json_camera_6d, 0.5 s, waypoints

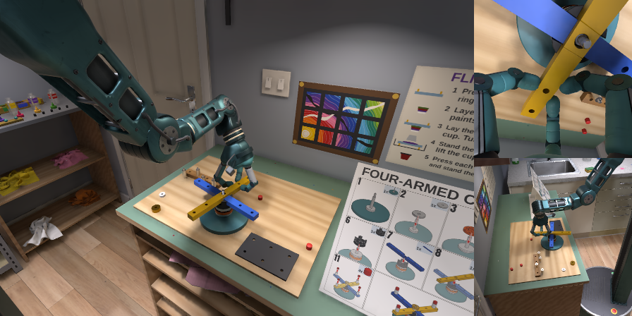R -2 87 776, -3 84 54, -74 -38 55, 24, tips 0 -26 136, 15 9 134, -15 9 135. Base. Camera 547, -1 -87 -50
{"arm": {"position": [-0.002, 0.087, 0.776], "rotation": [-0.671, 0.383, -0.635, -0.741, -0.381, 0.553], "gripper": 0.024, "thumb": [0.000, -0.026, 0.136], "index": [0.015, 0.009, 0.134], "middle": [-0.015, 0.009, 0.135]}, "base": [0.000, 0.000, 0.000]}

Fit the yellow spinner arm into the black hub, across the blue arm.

{"arm": {"position": [-0.002, 0.092, 0.779], "rotation": [-0.670, 0.384, -0.636, -0.742, -0.380, 0.552], "gripper": 0.009, "thumb": [0.000, -0.013, 0.128], "index": [0.014, 0.001, 0.132], "middle": [-0.013, 0.002, 0.132]}, "base": [0.000, 0.000, 0.000]}
